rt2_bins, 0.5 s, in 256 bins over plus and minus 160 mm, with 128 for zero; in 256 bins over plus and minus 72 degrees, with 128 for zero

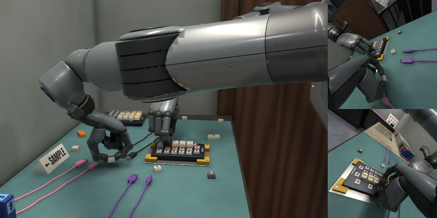R 468 -154 35, 0 1 -100, 10 99 1, 9, tips 18 28 107, 25 64 109, 6 44 75, -13 40 67. L 573 -19 19, 1 1 -100, 68 74 1, 4, tips 17 -31 107, 25 -59 109, 6 -44 67, -13 -41 60. Camera 243 672 348, 26 -93 -26, -96 -27 0

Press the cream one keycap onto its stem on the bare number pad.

0 128 128 127 128 128 128 232 128 128 128 128 128 128 128 128 128 128 128 128 128 128 144 128 128 128 255 128 128 128 128 128 128 128 128 128 128 127 127
